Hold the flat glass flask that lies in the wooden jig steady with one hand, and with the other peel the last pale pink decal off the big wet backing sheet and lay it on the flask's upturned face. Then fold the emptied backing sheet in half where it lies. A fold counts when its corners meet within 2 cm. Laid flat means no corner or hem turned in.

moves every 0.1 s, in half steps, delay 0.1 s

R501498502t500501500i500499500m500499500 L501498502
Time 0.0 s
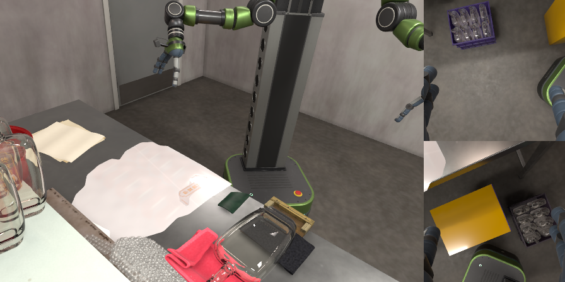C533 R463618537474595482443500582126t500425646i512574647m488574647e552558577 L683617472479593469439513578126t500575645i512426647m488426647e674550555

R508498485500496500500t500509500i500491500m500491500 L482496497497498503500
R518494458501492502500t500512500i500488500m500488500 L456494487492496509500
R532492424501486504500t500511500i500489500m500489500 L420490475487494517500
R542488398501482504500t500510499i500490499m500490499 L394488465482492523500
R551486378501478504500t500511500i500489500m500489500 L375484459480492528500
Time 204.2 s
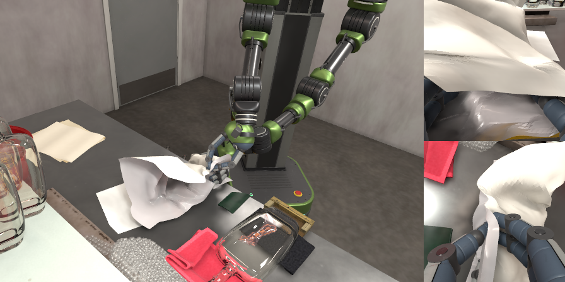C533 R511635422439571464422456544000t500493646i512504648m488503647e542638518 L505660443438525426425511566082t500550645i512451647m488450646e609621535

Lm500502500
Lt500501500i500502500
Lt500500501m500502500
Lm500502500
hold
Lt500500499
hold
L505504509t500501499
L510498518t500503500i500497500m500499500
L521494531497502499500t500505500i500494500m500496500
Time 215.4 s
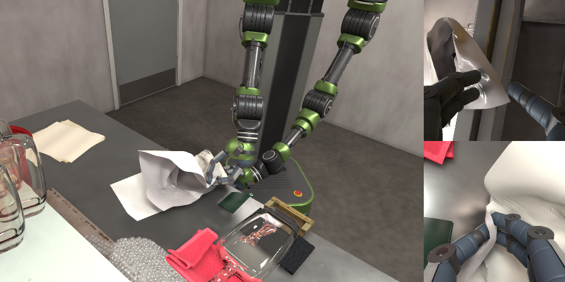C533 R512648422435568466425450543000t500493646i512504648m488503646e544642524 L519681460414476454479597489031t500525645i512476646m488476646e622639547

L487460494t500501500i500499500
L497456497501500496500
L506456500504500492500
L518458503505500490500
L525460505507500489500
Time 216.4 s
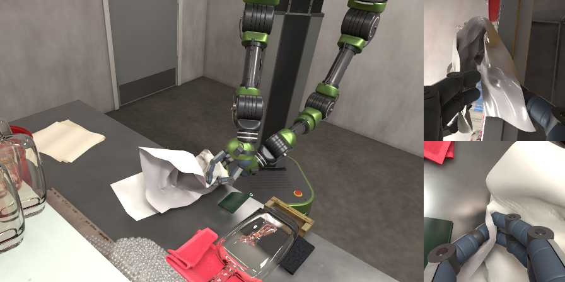C533 R512648422435568466425450543000t500493646i512504648m488503646e544642524 L521667459413488453490599494032t500525645i512476647m488476646e628645552

L525468505506500487500
L516476505505500490500
L509486503
hold
hold
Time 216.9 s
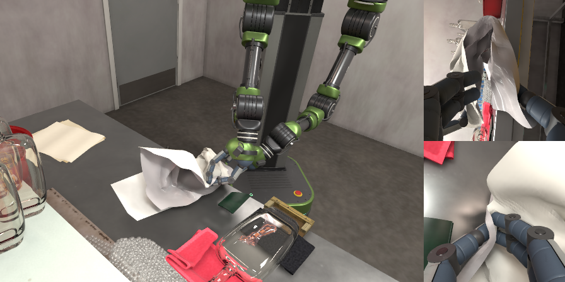C533 R512648422435568466425450543000t500493646i512504648m488503646e544642524 L526662460412497452498600498032t500525645i512476647m488476646e630646554

hold
hold
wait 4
L501500502501500497500t500498500i500502500m500501500
L501502502t500495500i500505500m500504500
L501502502503500495500
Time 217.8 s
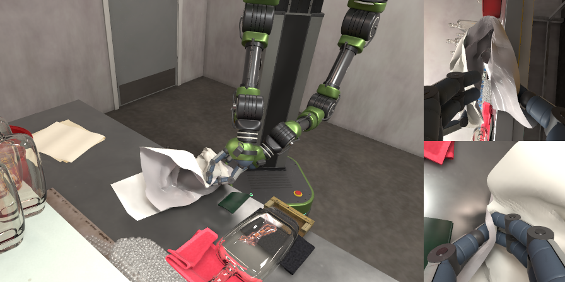C533 R512648422435568466425450543000t500493646i512504648m488503646e544642524 L526662460412498452498600498031t500525645i512476647m488476646e630646554

L501504502503500495500t500495500i500505500m500504500
Lt500495500i500505500m500504500
Lt500495500i500505500m500504500
Lt500495500i500505500m500504500
Lt500495500i500505500m500504500
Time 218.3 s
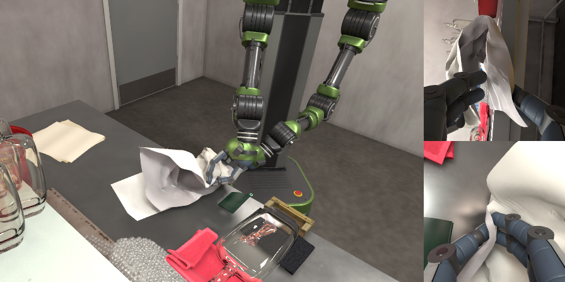C533 R512648422435568466425450543000t500493646i512504648m488503646e544642524 L526663460412501452501600500017t500517645i512484647m488482646e629646553

Lt500495500i500505500m500504500
Lt500495500i500505500m500504500
Lt500495500i500505500m500504500
Lt500495500i500505500m500504500
Lt500495500i500506500m500504500
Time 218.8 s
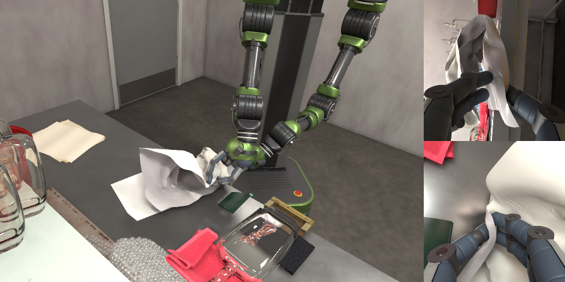C533 R512648422435568466425450543000t500493646i512504648m488503646e544642524 L526663460412501452501600500004t500510646i512490647m488488646e629646553

Lt500495500i500506500m500504500
Lt500494499i500506499m500505500
Lt500494499i500507499m500505500
Lm500505500
Lt500498499i500504498m500505500
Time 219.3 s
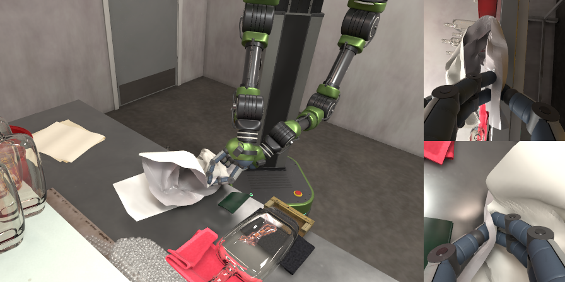C533 R512648422435568466425450543000t500493646i512504648m488503646e544642524 L526663460412501452501600500000t500506646i512494648m488493647e629646553

Li500503498m500506500
L500498500t500493497i500508497m500504498
L496498493t500487494i500511495m500507496
L491496484500498500500t500483492i500515494m500510494
L486498477500496500500
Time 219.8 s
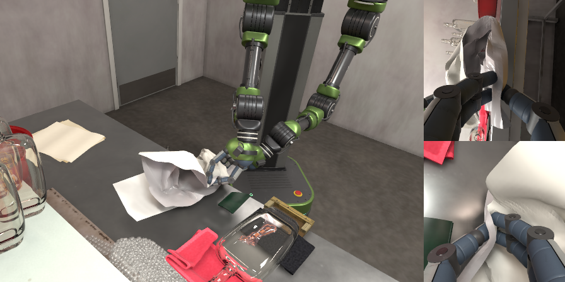C533 R512648422435568466425450543000t500493646i512504648m488503646e544642524 L525663460412501452501600500000t500506647i512495648m488495648e629646553

L485498473500494500500t500484492
L484498471500494500500i500514493
L484498471500494500500
L484496471500494500500
L484498471
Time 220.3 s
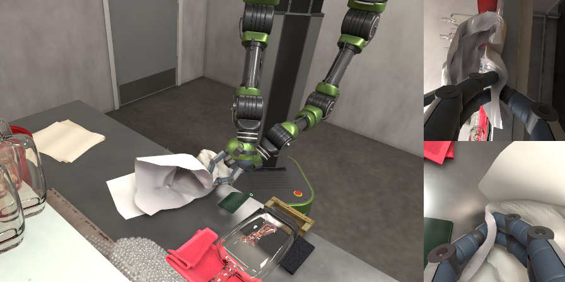C533 R512648422435568466425450543000t500493646i512504648m488503646e544642524 L522663454414501450501600500000t500505646i512496648m488494647e625642549

L484496471500494500500
L487498473
L492496482
hold
hold
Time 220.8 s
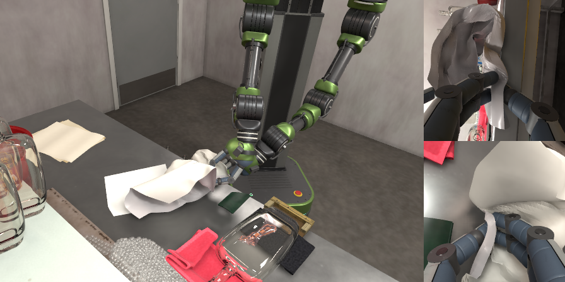C533 R512648422435568466425450543000t500493646i512504648m488503646e544642524 L519663448415501447501600500000t500505646i512496648m488494647e621637544

hold
hold
hold
hold
hold
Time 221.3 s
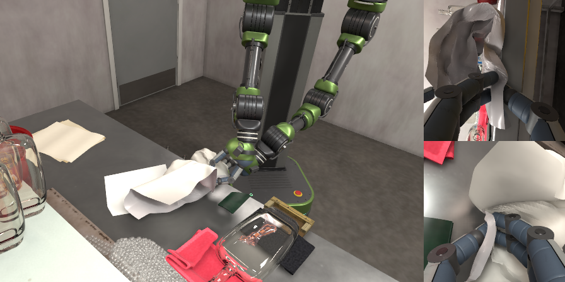C533 R512648422435568466425450543000t500493646i512504648m488503646e544642524 L519663448415501447501600500000t500505646i512496648m488495647e621637544

hold
hold
hold
hold
hold
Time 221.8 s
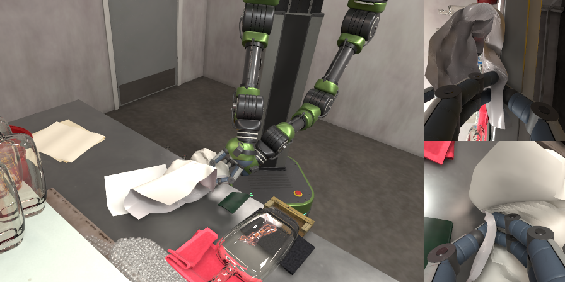C533 R512648422435568466425450543000t500493646i512504648m488503646e544642524 L519663448415501447501600500000t500505646i512496648m488495647e621637544

hold
hold
hold
hold
hold
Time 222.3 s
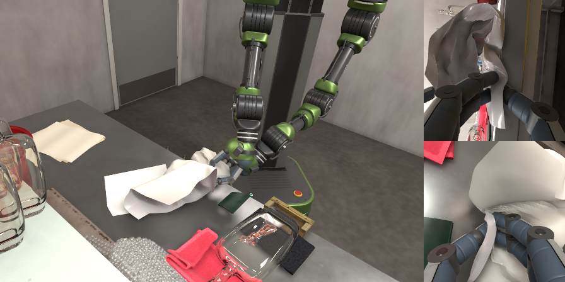C533 R512648422435568466425450543000t500493646i512504648m488503646e544642524 L519663448415501447501600500000t500505646i512496648m488495647e621637544

hold
hold
hold
hold
hold
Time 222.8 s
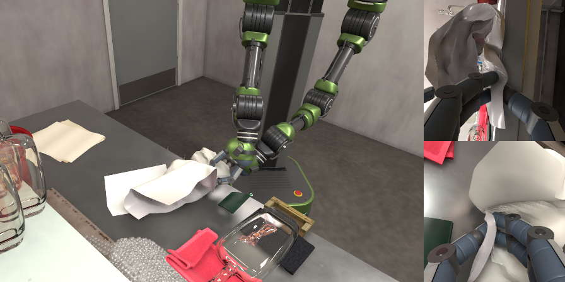C533 R512648422435568466425450543000t500493646i512504648m488503646e544642524 L519663448415501447501600500000t500505646i512496648m488495647e621637544

hold
hold
hold
R499504509503504501500
R498512513503510503500
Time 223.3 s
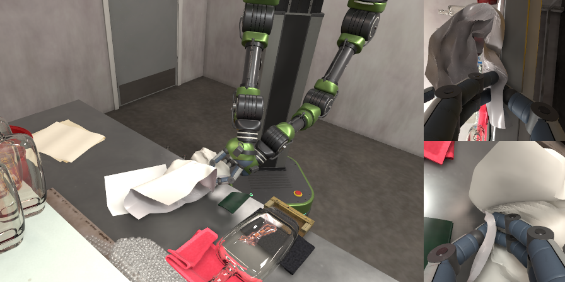C533 R512648422435568466425450543000t500493646i512504648m488503646e544642524 L519663448415501447501600500000t500505646i512496648m488495647e621637544

R497518516505512503500
R497522516506514504500
R495522516506514504500
R495522518506514504500
R495520518506514504500
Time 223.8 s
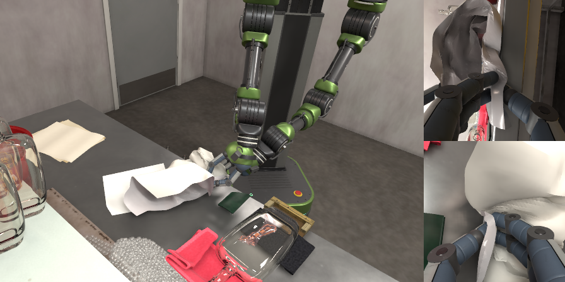C533 R511652425431567474430446547000t500493646i512504648m488503646e545643524 L519663448415501447501600500000t500505646i512496648m488495647e621637544

R497518518505514503500
R498514513
hold
hold
R501498502
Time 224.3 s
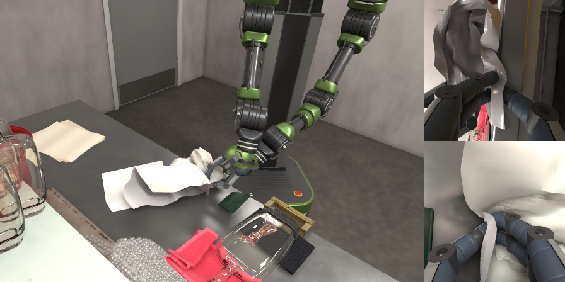C533 R510655427428567481434444550000t500493646i512504648m488503646e546644525 L519663448415501447501600500000t500505646i512496648m488495647e621637544

hold
hold
hold
hold
hold
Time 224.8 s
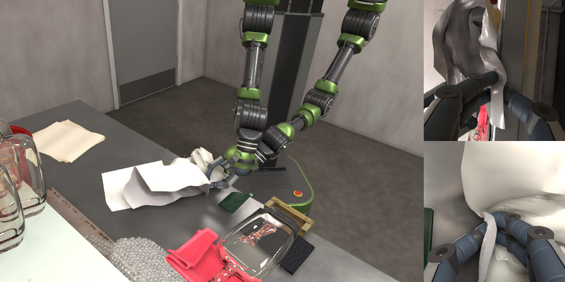C533 R510655427428567481434444551000t500493646i512504648m488503646e546644525 L519663448415501447501600500000t500505646i512496648m488495647e621637544

hold
hold
hold
hold
hold
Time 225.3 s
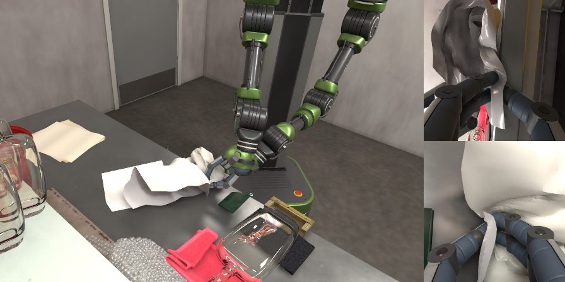C533 R510655427428567481434444551000t500493646i512504648m488503646e546644525 L519663448415501447501600500000t500505646i512496648m488495647e621637544

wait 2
R504498501t500515493i500487494m500492496
R506498498t500507495i500494496m500498498
R508498498t500494499i500508499m500511500
R508496498t500484499i500518499m500516500
R512490498t500482501i500520500m500520501
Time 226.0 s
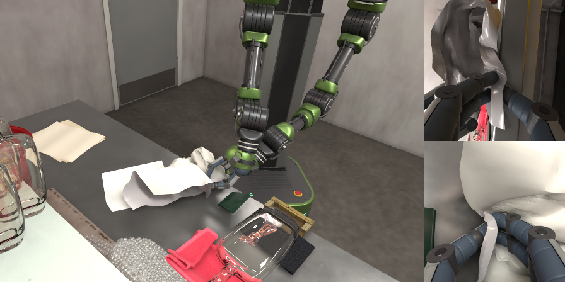C533 R511655427428567481434444551000t500492645i512505647m488505646e546643525 L519663448415501447501600500000t500505646i512496648m488495647e621637544

R519482500t500487501i500515500m500513501
R526474502t500495500i500507500
R530466503i500502500
R527458504497498499500
R516450505494496494500
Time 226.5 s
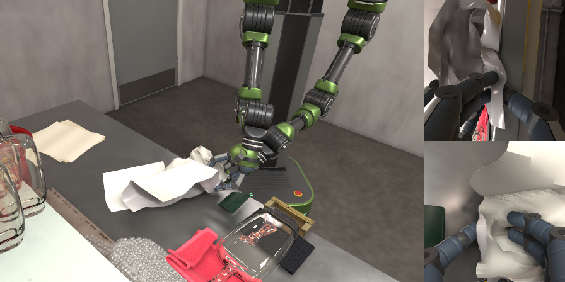C533 R514652427428567481434444551030t500476646i512523647m488523647e547643524 L519663448415501447501600500000t500505646i512496648m488495647e621637544

R499446504487490487500
R482442504479484482500
R467440502475480476500
R457442504473478475500
R446446503474482477500
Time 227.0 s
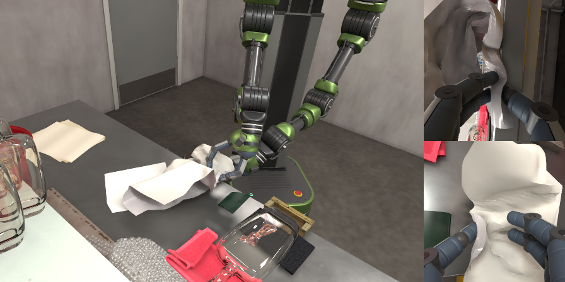C533 R514642427436571470426455550030t500476645i512523647m488523647e545642524 L519663448415501447501600500000t500505646i512496648m488495647e621637544

R435452502477486482500
R422458500480492485500
R411464498482494489500
R405468498482496491500
R405470498483498493500
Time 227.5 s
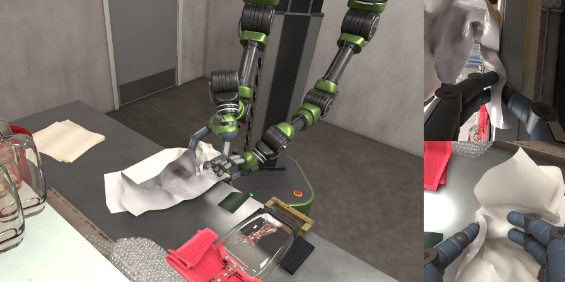C533 R501633426449572453417473548030t500476645i512523647m488523647e534642525 L519663448415501447501600500000t500505646i512496648m488495647e621637544

R411472498485498494500
R424476500488498495500
R449482500492498496500
hold
hold
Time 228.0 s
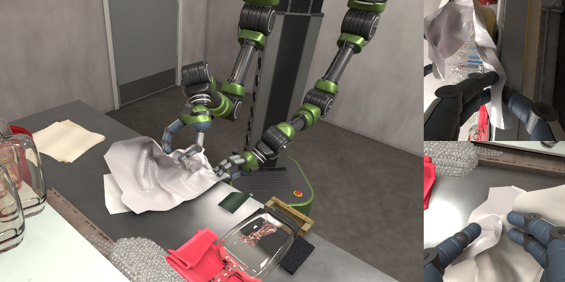C533 R484628425454570445415482549030t500476645i512523647m488523647e525639525 L519663448415501447501600500000t500505646i512496648m488495647e621637544

hold
hold
hold
hold
hold
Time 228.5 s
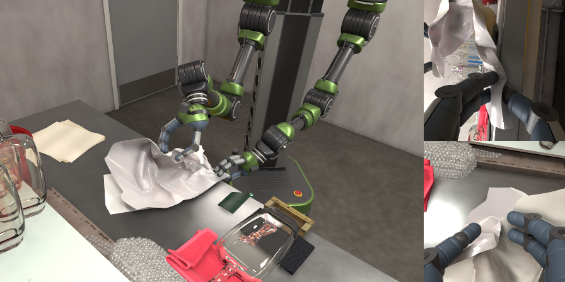C533 R483628425454570445415482549030t500476645i512523647m488523647e524639525 L519663448415501447501600500000t500505646i512496648m488495647e621637544

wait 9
R501496502
hold
Re498504494 L500496500e497506497
Re494512489 Le497518499
Re493518484 Le497532499
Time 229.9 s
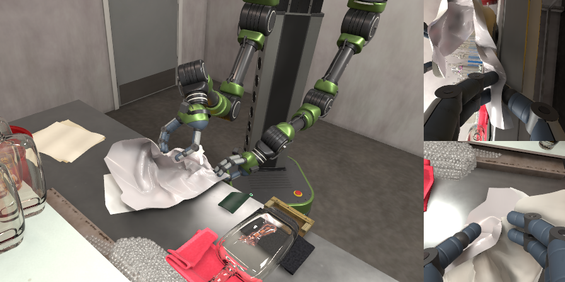C533 R483627425454570445415482549030t500476645i512523647m488523647e524639525 L519663448415501447501600500000t500505646i512496648m488495647e621637544

Re491522480 Le497540499
Re488526477 Le497544499
Re488528477 Le497548497
Re488528475 Le497548497
Re488526475 Le496546495
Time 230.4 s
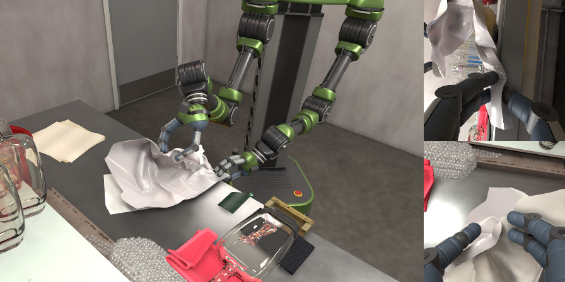C533 R483627425454570445415482549030t500476645i512523647m488523647e522644521 L519663448415501447501600500000t500505646i512496648m488495647e621645544

Re488524477 Le496542495
Re491520480 L500498500e496538495
Re493518484 Le496530495
hold
hold
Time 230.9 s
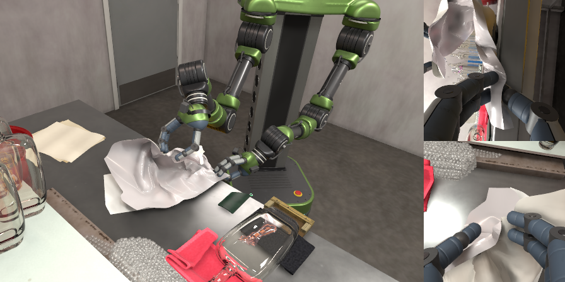C533 R483627425454570445415482549030t500476645i512523647m488523647e520648517 L519663448415501447501600500000t500505646i512496648m488495647e621654544

hold
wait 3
R508506504 Li500513494
R514514504 L500500500t500494496i500505496m500503497
R519520506 Lt500509499i500490499m500490499
R521522506 L500502500t500520500i500482500m500484500
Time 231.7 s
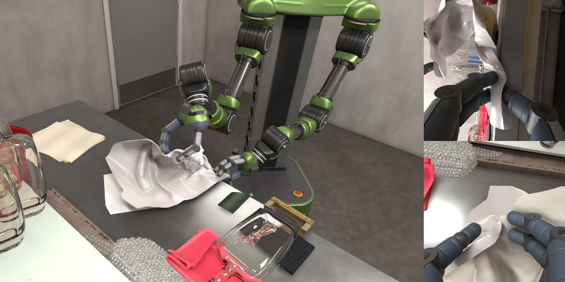C533 R484629425454570445415482549030t500476645i512523647m488523647e520650517 L519663448415501447501600500000t500505645i512496647m488494646e621656544

R521522506 Lt500521501i500483500m500480501
R521520506 Lt500521501i500484500m500486501
Lt500515499i500492499m500493500
R509508503 L501498504t500511499m500498500
R505500503498502501500 L509498510t500505500
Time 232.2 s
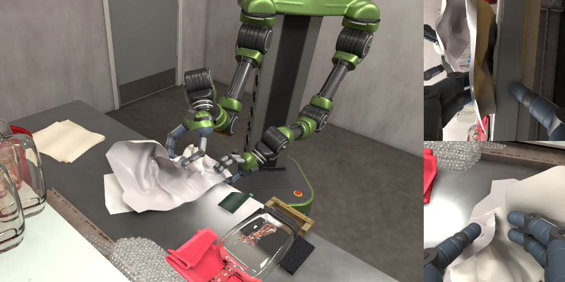C533 R487633426454570445415482549030t500476645i512523647m488523647e523653519 L519663448415501447501600500038t500531645i512476646m488475647e621655544

L520496515t500496501
L528496520t500493501
R501498502500500500500 L532496521
L530494522
L530490520
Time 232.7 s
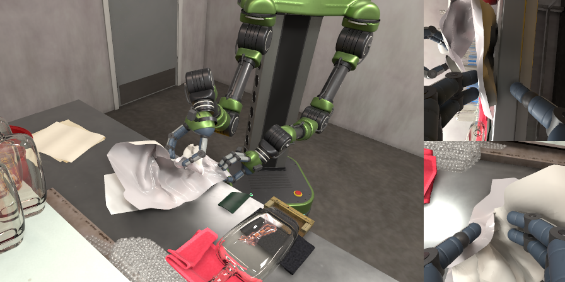C533 R488633426454569445415482550030t500476645i512523647m488523647e524654520 L523663450415501447501600500035t500527646i512475646m488475647e623658546

L531476517497504505500
L530462513494508508500
L516446499494512513500
L500438481492512513500
L477442463492512515500
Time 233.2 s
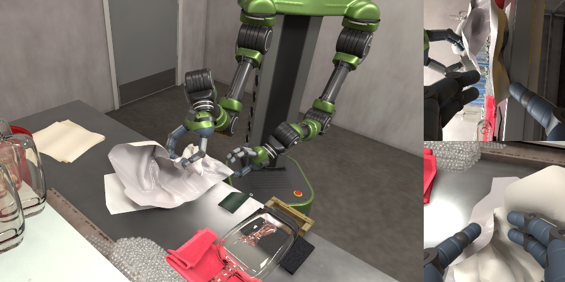C533 R487633426454569445415482549030t500476645i512523647m488523647e523653519 L528657453413496450497600498035t500527646i512475646m488475647e628662548

L462450454494508513500
L456460449494506513500
L457466453495504510500
L473476469
L486486483
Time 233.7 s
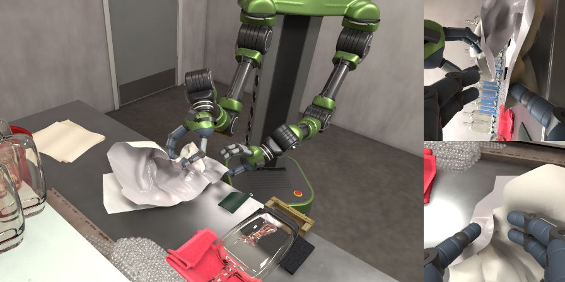C533 R487633426454570445415482549030t500476645i512523647m488523647e523653519 L520648443411487456488599494035t500527646i512475646m488475647e622653539

hold
hold
hold
hold
hold
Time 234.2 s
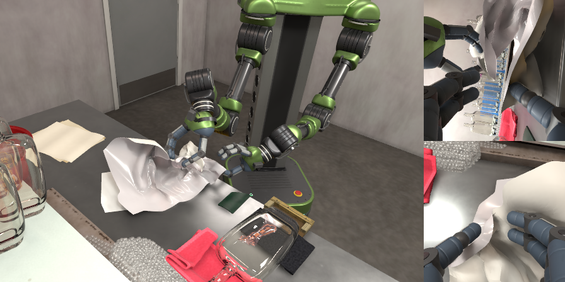C533 R487633426454569445415482549030t500476645i512523647m488523647e524653519 L519647442411486456487599494035t500527646i512475646m488475647e621651537

hold
hold
hold
hold
hold
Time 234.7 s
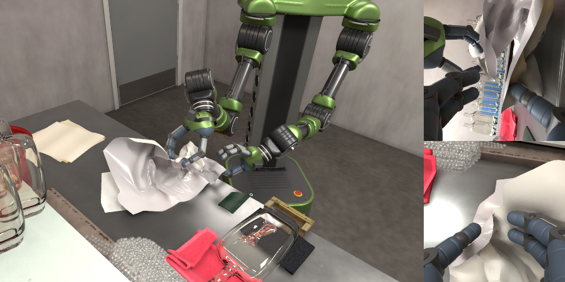C533 R487633426454570445415482549030t500476645i512523647m488523647e523653519 L519647442411486456487599494035t500527646i512475646m488475647e621651537

L503508501
L504518499
L508528498
L510530497
L517526494499502498500
L524520490501502497500
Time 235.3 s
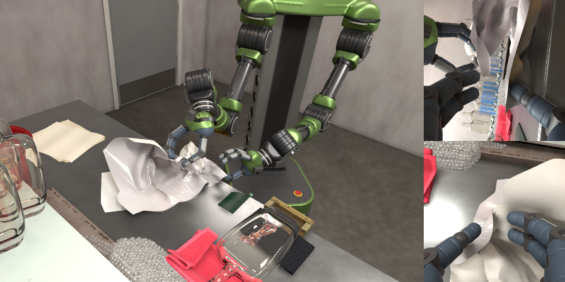C533 R487633426454570445415482549030t500476645i512523647m488523647e523653519 L520651441411486456487599494035t500527646i512475646m488475647e621651537

L536512486501504496500
L544506486503504495500
L549500484502504493500
L548494484504504492500
L544482486505504490500
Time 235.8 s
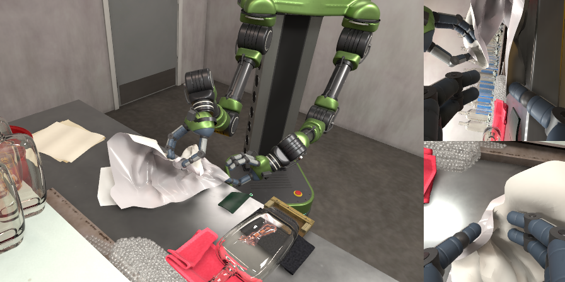C533 R487633426454570445415482549030t500476645i512523647m488523647e523653519 L527654438410490458491599495034t500526646i512475646m488475647e625652536

L537468490506504487500
L527452493508504485500
L516440497506506481500
L497436499508506480500
L481442500508504479500
